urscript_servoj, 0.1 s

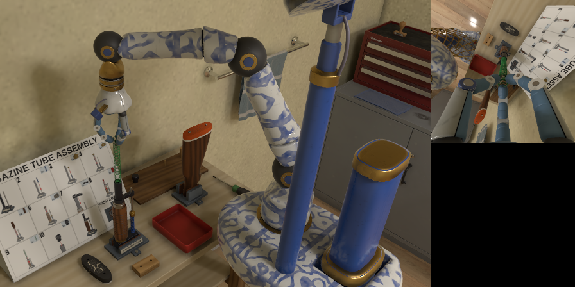R joints -27 22 20 74 -6 86 47, 414 321 404, -2 0 -100, 100 0 -2, 11, tips 0 -14 145, 12 6 145, -12 6 145. Torso joints 569. Base. Camera -488 926 1095, 56 -62 -54, -71 -70 7
servoj([-0.4795, 0.3823, 0.3547, 1.2991, -0.1115, 1.4947, 0.8245])
rq_move(234)
set_thumb([0.000, -0.014, 0.145])
set_index([0.012, 0.006, 0.145])
set_middle([-0.012, 0.006, 0.145])
set_torso([0.569])
set_base([0.000, 0.000, 0.0000])

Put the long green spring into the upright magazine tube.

servoj([-0.4747, 0.3849, 0.3507, 1.3999, -0.1124, 1.3871, 0.8271])
rq_move(255)
set_thumb([-0.001, 0.006, 0.134])
set_index([-0.011, -0.007, 0.128])
set_middle([0.011, -0.007, 0.129])
set_base([0.000, 0.000, 0.0004])
